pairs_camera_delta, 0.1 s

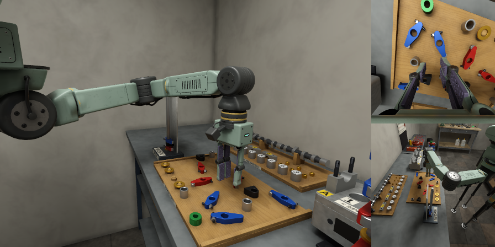R 119 138 524, 0 98 21, -60 -17 78, 32. Base. Camera 327, 0 -98 -21

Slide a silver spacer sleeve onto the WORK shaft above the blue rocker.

position x=+26 y=+17 z=-32 rotation rx=-0.2 ry=-0.4 rz=-0.1
